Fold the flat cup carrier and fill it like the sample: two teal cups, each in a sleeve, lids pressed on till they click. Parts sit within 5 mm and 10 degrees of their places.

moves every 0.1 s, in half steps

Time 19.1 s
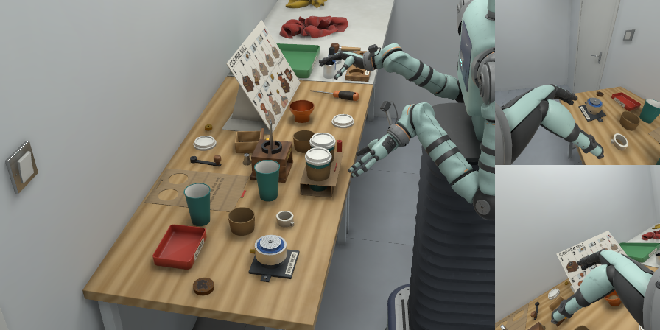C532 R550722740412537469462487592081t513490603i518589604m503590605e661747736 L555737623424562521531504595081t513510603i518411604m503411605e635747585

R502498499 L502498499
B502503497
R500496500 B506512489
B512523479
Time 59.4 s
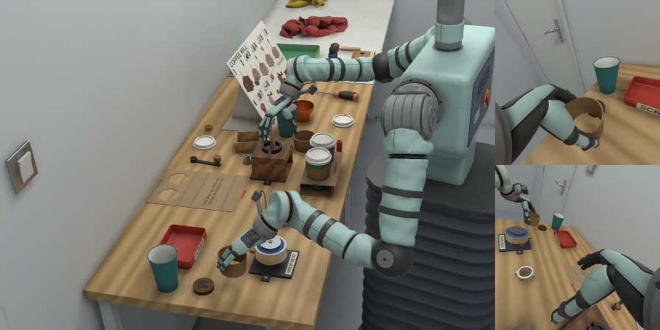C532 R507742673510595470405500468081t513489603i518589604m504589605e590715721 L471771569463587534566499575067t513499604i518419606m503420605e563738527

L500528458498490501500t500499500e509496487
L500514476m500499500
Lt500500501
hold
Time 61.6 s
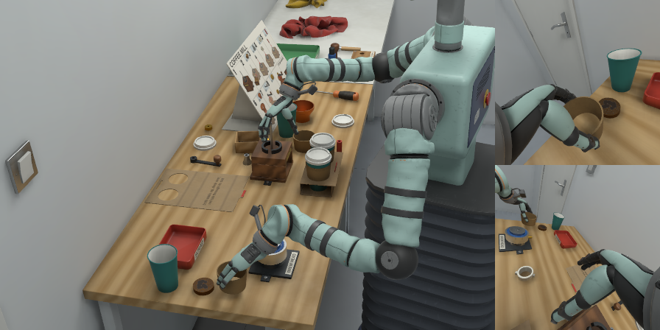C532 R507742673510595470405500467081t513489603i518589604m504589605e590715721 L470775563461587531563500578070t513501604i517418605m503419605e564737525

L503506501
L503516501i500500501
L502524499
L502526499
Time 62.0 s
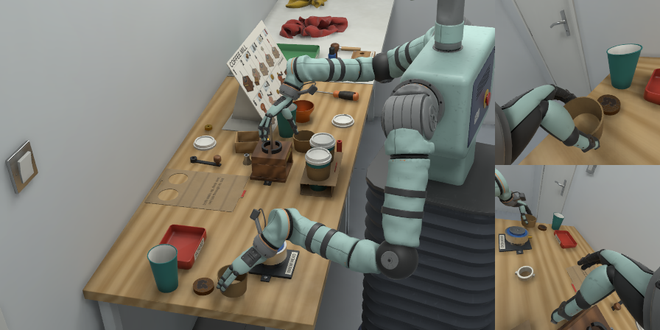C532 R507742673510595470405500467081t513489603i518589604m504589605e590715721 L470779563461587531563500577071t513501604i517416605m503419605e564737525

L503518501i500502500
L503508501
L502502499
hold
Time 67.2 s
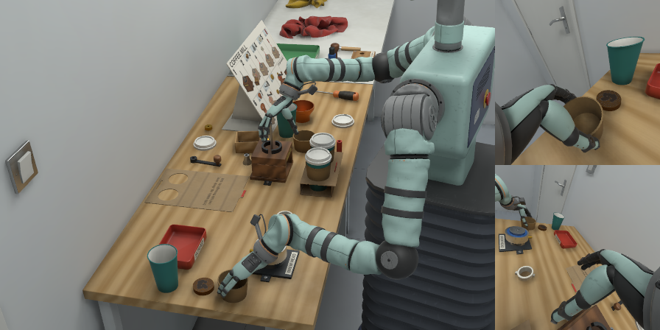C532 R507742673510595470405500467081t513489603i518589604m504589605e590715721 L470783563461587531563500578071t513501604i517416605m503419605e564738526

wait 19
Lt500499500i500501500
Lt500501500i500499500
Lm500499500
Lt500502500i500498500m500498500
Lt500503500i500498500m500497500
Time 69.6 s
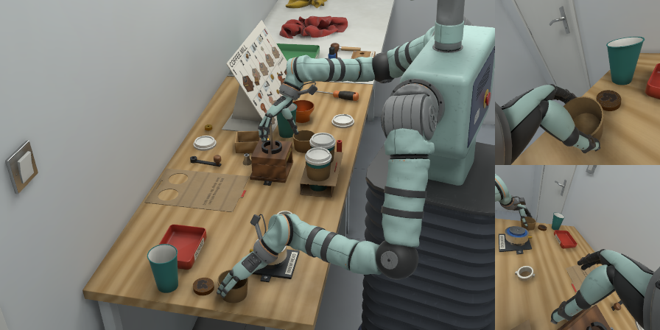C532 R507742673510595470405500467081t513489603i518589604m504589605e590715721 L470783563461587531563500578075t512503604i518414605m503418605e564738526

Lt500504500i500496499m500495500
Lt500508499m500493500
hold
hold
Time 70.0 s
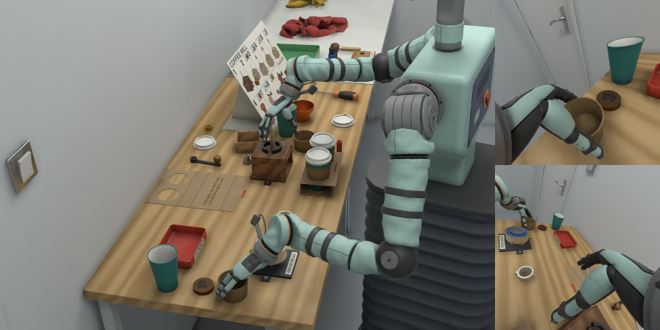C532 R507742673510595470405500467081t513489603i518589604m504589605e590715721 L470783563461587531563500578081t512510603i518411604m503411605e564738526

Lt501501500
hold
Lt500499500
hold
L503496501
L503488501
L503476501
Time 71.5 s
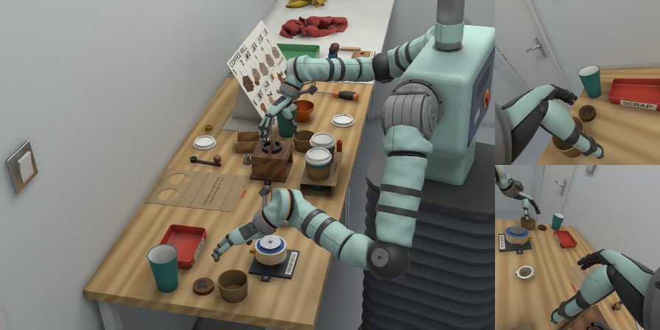C532 R507742673510595470405500468081t513489603i518589604m504589605e590715721 L471765576469588536585508552081t513510603i518411604m503411605e558732520

L504478549491536504500e466480485
L504478549493536503500e465478488
L504478549493536503500e464478490
L502478550494536505500e461476492
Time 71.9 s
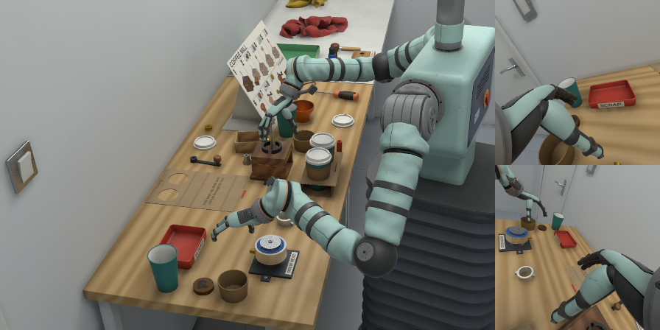C532 R507742673510595470405500467081t513489603i518589604m504589605e590715721 L472761587476590537595514526081t513510603i518411604m503411605e551728518

L504480549494534505500e460476495
L504478549491536504500
L503480552491536504500
L503482552493536503500
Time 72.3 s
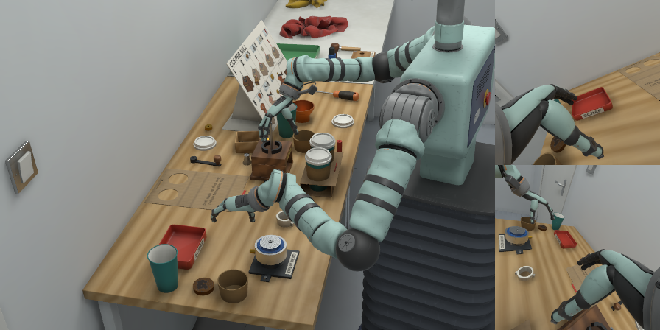C532 R507742673510595470405500468081t513489603i518589604m504589605e590715721 L472758599483591537598519499081t513510603i518411604m503411605e542723518

L505482551493536503500
L504482549493536503500
L502482550493536503500
L503484552491536504500
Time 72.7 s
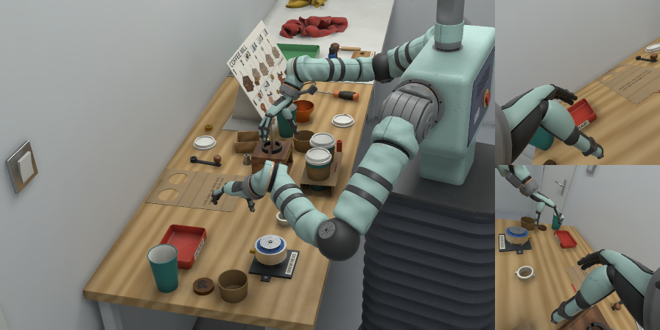C532 R507742673510595470405500468081t513489603i518589604m504589605e590715721 L473755610490593534593520471081t513510603i518411604m503411605e532717520

L505484551492536506500
L505482551494534505500
L504482554493534503500
L504482554491536504500
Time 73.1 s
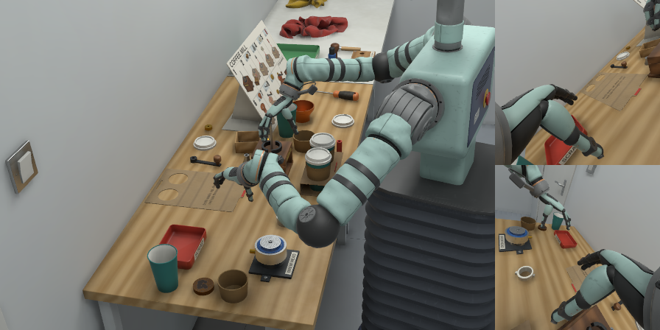C532 R507742673510595470405500468081t513489603i518589604m504589605e590715721 L473752622495595530581521446081t513510603i518411604m503411605e522712525

L505482551491536504500
L505484551493536503500
L505482551493536503500
L505482553493536503500
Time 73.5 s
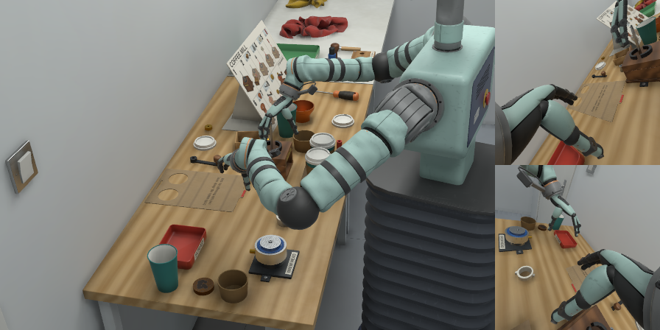C532 R507742673510595470405500467081t513489603i518589604m504589605e591715721 L474749633500597524562519424081t513510603i518411604m503411605e512706533

L504484554491536504500
L504484554491534504500
L505486553491534504500
L505488553493536503500
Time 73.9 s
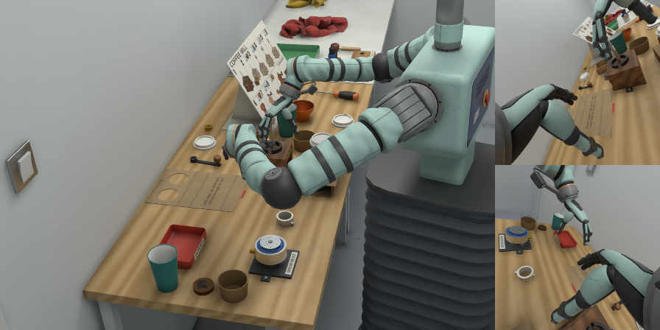C532 R507742673510595470405500467081t513489603i518589604m504589605e591715721 L475747645503598517539515409081t512510603i518411604m503411605e504700544

L505488553493536503500
L505488553491536504500
L506488555492536506500
L506490555492536506500
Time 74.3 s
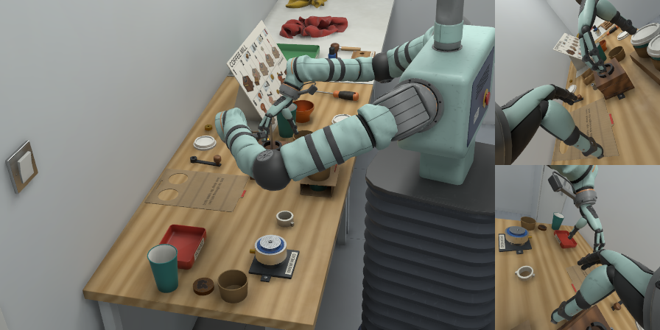C532 R507742673510595470405500468081t513489603i518589604m504589605e591715721 L475745657503599510512510401081t512510603i518411604m503411605e500698559

L505490553491536504500
L505488553491534504500
L505490551492534506500
L505490548494532505500
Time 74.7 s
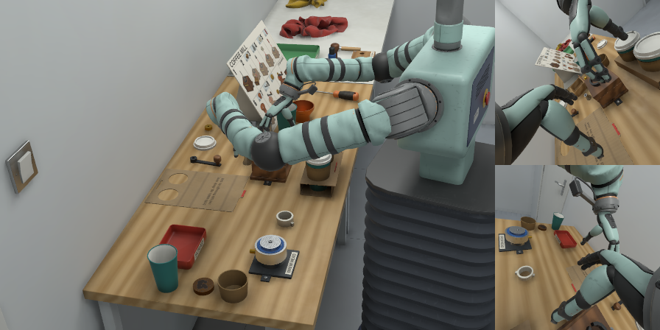C532 R507742673510595470405500467081t513489603i518589604m504589605e591715721 L476744668502600503485503401081t512510603i518411604m503411605e499696576

L506490539495524504500
L505492524497516504500
L503494512498510501500
L504496503498504501500
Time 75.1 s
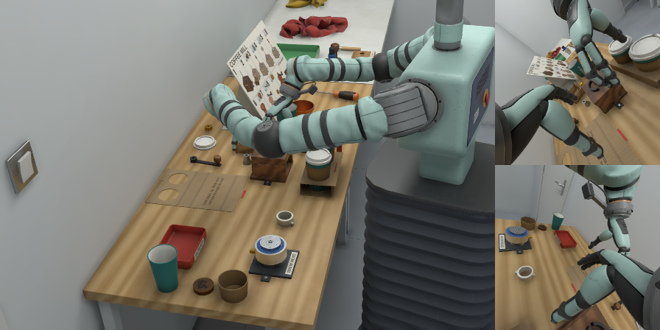C532 R507742673510595470405500467081t513489603i518589604m504589605e591715721 L476743673500600500473500404081t512510603i518411604m503411605e501694586

hold
hold
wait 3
L503498496
hold
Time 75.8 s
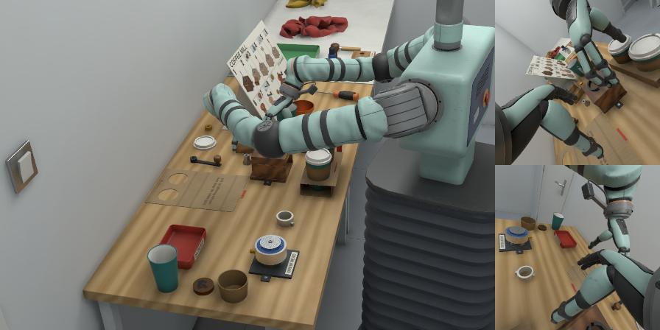C532 R507742673510595470405500467081t513489603i518589604m504589605e591715721 L476743673500600500474500404081t512510603i518411604m503411605e501694586

hold
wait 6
Li499500500m500509500
Li497500500m500533492
Li496500500m501548473
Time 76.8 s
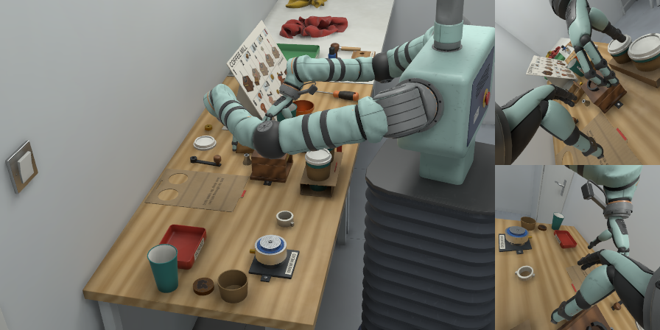C532 R507742673510595470405500467081t513489603i518589604m504589605e591715721 L476743673500600500474500404081t512510603i516410604m503423605e501694586

Lm502540460
Li498501500m502520467
hold
Lm500501494
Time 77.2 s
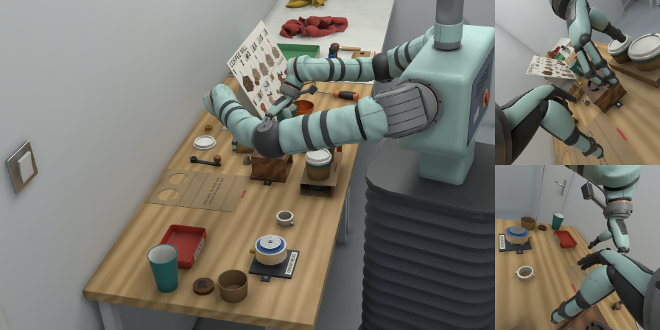C532 R507742673510595470405500467081t513489603i518589604m504589605e591715721 L476743673500600500474500404061t513510603i513411604m505463566e501694586

hold
hold
Lm500500499
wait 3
Ri499500500m500497500
Ri498500500m500480498
Ri496500500m500457483
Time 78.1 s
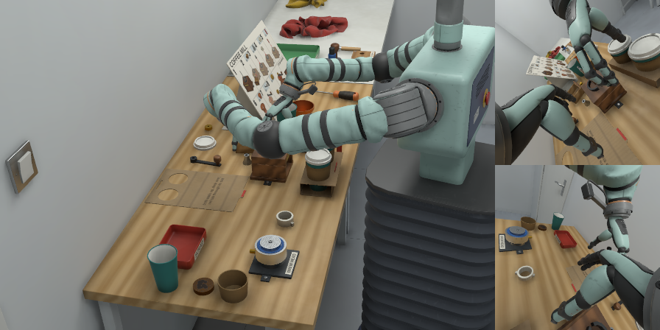C532 R507742673510595470405500467081t513489603i517589604m504583605e591715721 L476743673500600500474500404061t512510603i513411604m505463562e501694586

Ri496500500m501456467
Rm502471463
Rm501488476
hold
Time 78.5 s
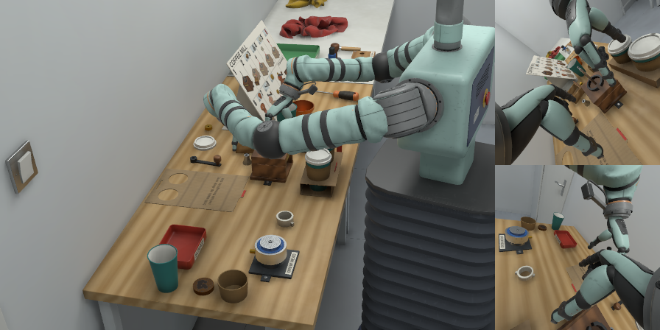C532 R507742673510595470405500467062t513489603i513589604m505539571e591715721 L476743673500600500474500404061t512510603i513411604m505463562e501694586

Rm500498495
hold
hold
Rm500500499
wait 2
R502496499 L502498499
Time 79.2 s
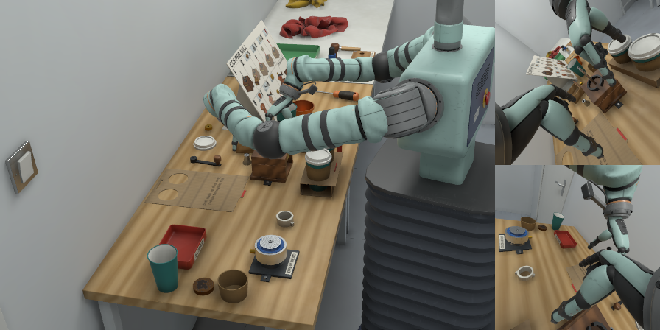C532 R507742673510595470405500467061t513489603i513589604m505536563e591715721 L476743673500600500474500404061t512510603i513411604m505463562e501694586

Re496504500 L502502499e502510504
R502496499e494508501 L502508499e502522504
Re491512504 L504516498e502530504
Re490512507 L502518499e499532503
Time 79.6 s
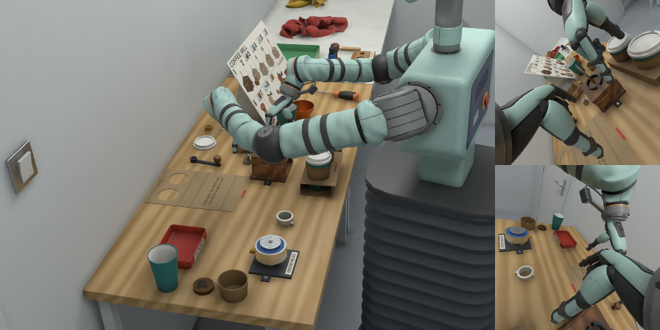C532 R507742673510595470405500468061t513489603i513589604m505537563e590716722 L476746673500600500474500404061t512510603i513411604m505463562e501698586

R502494499e489514510 L502524499e499538503
Re486516513 L502528499e496542502
Re485518514 L501532497e496546500
Re485518514 L501534497e496548500
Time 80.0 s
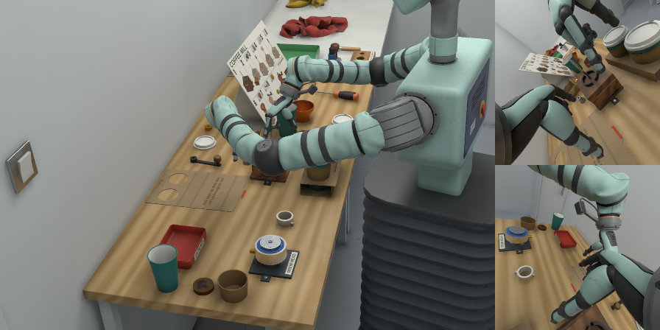C532 R507742673510595470405500468061t513489603i513589604m505536563e588720725 L476753673500600500474500404061t512510603i513411604m505463562e500708586

Re484518512 L504536498e494550501
Re482520513 L504536498e494550501
Re482518513 L502538499e492550502
Re482518513 L502538499e492550502
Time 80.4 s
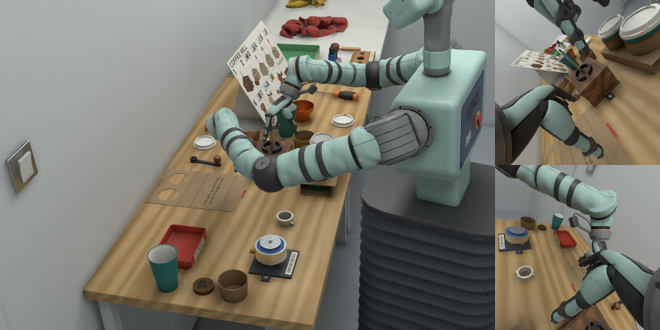C532 R507741673510595470405500468061t513489603i513589604m505536563e585724728 L476762673500600500474500404061t512510603i513411604m505463562e499719585

Re480518514 L501538497e492550502
Re480518514 L502536499e491548500
Re480518514 L502532499e489546501
R504498498e480518514 L504530498e488546499
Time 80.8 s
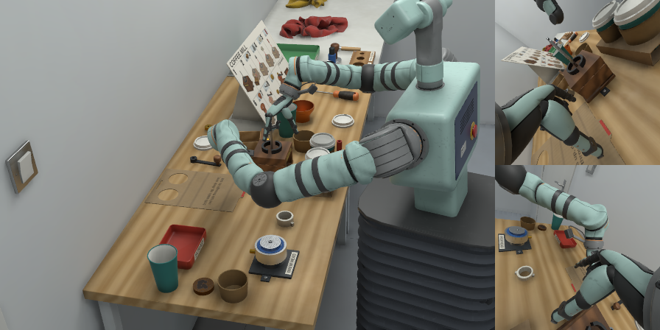C532 R507741673510595470405500468061t513489603i513589604m505536563e581728731 L476771673500600500474500404061t512510603i513411604m505463562e496730584

Re481516511 L504526498e488540499
Re483512510 L502520499e489532501
Re486510507 L502516499e493526503
R502498499 L504512498e495520503
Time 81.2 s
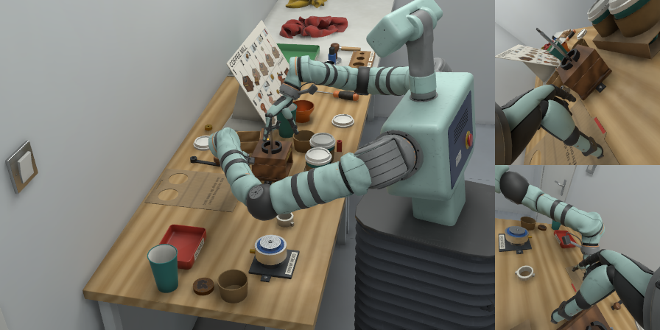C532 R507742673510595470405500468061t513489603i513589604m505536563e577731734 L476777673500600500474500404061t512510603i513411604m505463562e494738583

R502498499 L503506496e497514504
hold
hold
L502498499
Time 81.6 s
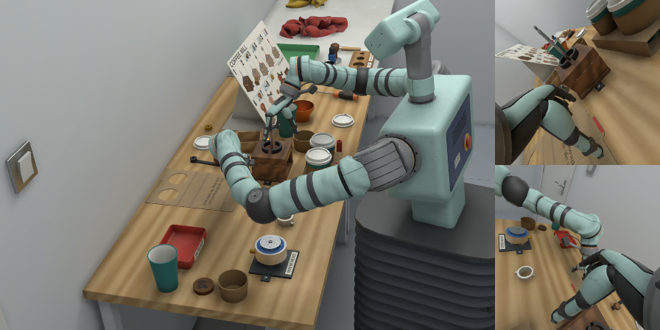C532 R507741673510595470405500468061t513489603i513589604m505536563e577732735 L476778673500600500474500404061t512510603i513411604m505463562e493739583

hold
hold
hold
hold
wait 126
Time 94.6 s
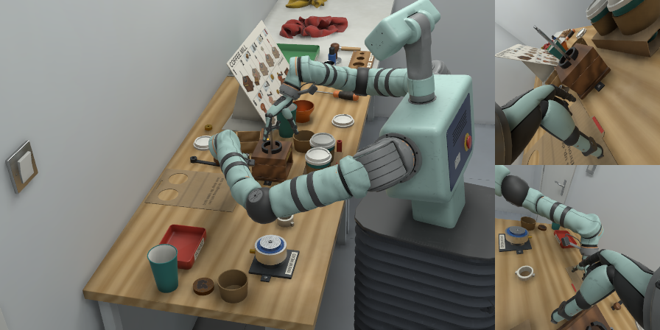C532 R507742673510595470405500468061t513489603i513589604m505536563e577732735 L476778673500600500474500404061t512510603i513411604m505463562e494739583

L502502499t500492501i499509500
L502508499t501488497i500515492
L502514499t500485491i500515490
L502518499t500492493i500504494
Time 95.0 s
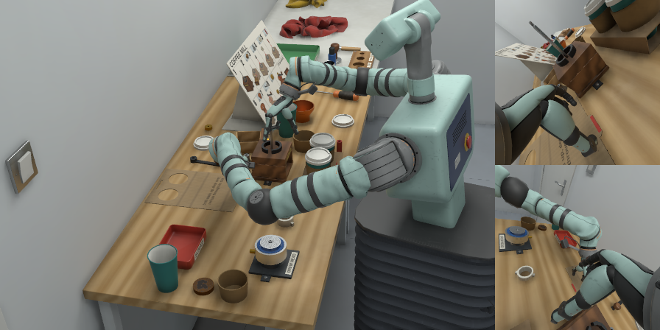C532 R507742673510595470405500468061t513489603i513589604m505536563e577732735 L476780673500600500474500404041t513498601i513427598m505463562e494740583

L502520499t500496494i500502496
L502522499t500498499i500502499
L502522499t500491500i501510498m500500498
L502520499t500498499i500501500m500501500
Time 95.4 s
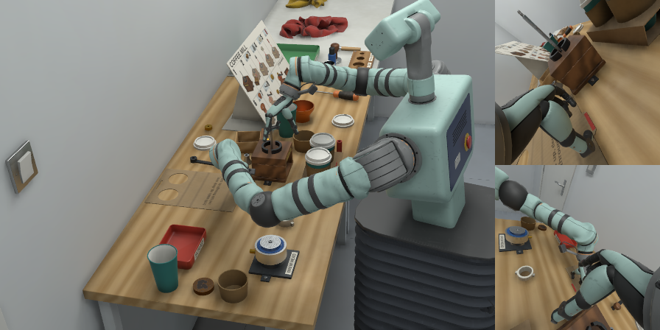C532 R507742673510595470405500468061t513489603i513589604m505536563e577732735 L476787673500600500474500404030t513491596i513433595m505463561e495743584

L502520499t500493499i500506499m500500499
L502520499t501488497i501510497m500500497
L499522498t500503500i500498500m500500501
L497520499t500507498i500492500
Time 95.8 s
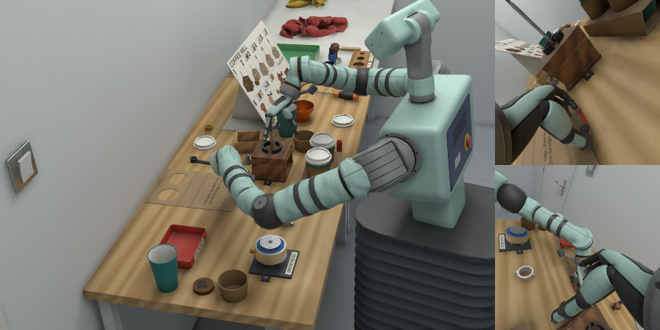C532 R507742673510595470405500468061t513489603i513589604m505536563e577732735 L476791673500600500474500404020t513484594i514439593m505463560e497745585

L497514499
L496512497t500508499
Lt500508501
L498508496t499508501i499498500
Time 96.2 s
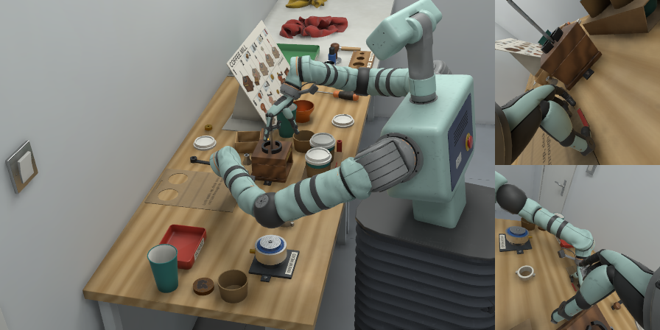C532 R507742673510595470405500468061t513489603i513589604m505536563e577732734 L476792674500600500474500404030t514489592i513429594m505464563e497746586

Lt499509501
Lt498509501
Lt499504500i500503498
Lt500497499i501505498
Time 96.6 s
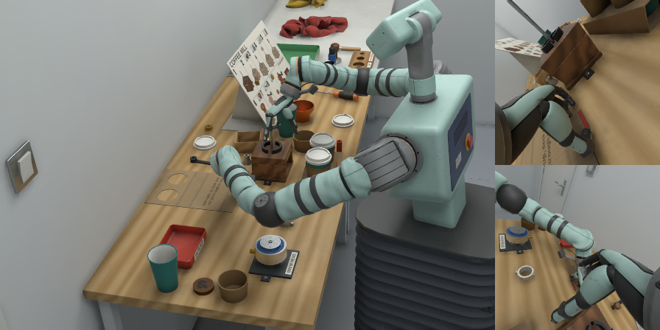C532 R507742673510595470405500468061t513489603i513589604m505536563e577732734 L476792674500600500474499403032t513491592i512429593m505464563e497745586

Li501505498
Lt499497499i500504499
Lt499497500i500505500
Lt499495500i500505500
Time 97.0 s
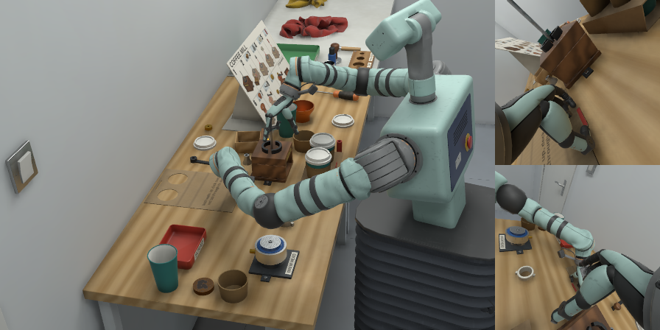C532 R507742673510595470405500467061t513489603i513589604m505536563e577732734 L475793673500600500474499403025t514487591i513435591m505464563e497746586

L502506499i501505500
Lt500496500i500500499
Li500499500
hold
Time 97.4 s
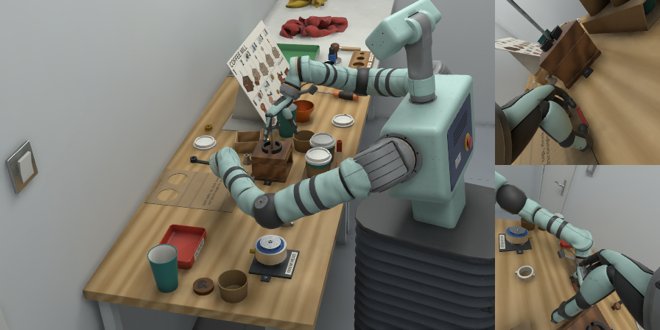C532 R507742673510595470405500467061t513489603i513589604m505536563e577732734 L475793673500600500474500403022t513484590i513435591m505464563e497746586

Lt500501501i500502500
Lt500499500i500505499m500500498
Lm500500497
Li501505499
Lt501497500i501505499m500500498
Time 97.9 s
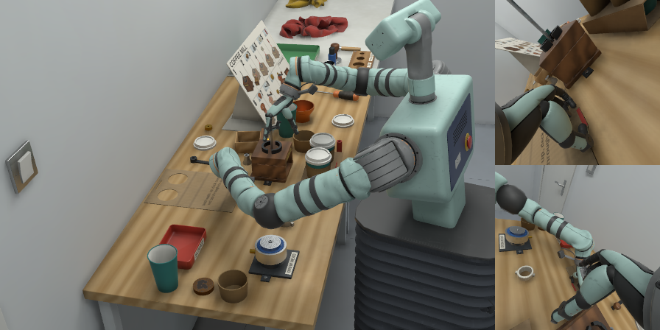C532 R507742673510595470405500468061t513489603i513589604m505536563e577732734 L475793674500600500474500404021t513484589i514437591m505464560e497746586

Li501506499m500500498
Lt501496501i501506499m500500497
Lt500497501i500505499
L501496497t500501502i500501501m501500500
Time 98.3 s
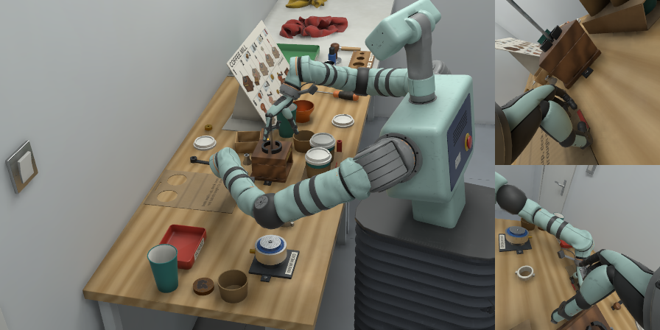C532 R507742673510595470405500468061t513489603i513589604m505536563e577732735 L475793674500600500474500404016t514480589i514441591m505464557e497746586

L501492497t499509504i499493503m500500503
L500486496t499512504i498487504m500500505
L502484495t499513504i499488503
L503486496
